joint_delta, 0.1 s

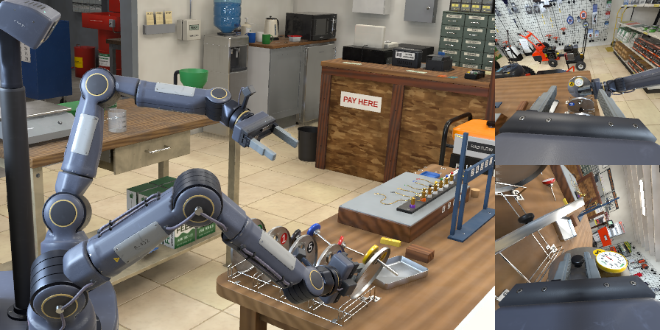R joints -3 53 -14 79 116 42 -34, 742 -125 108, 80 56 -21, 35 -15 92, 25. L joints -8 16 6 84 40 36 100, 591 58 371, 61 -71 -36, -79 -59 -18, 80. Torso joints 421. Camera 157 -1431 793, 22 93 -29, 98 -22 3

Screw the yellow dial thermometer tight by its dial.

R498501498502509501480476
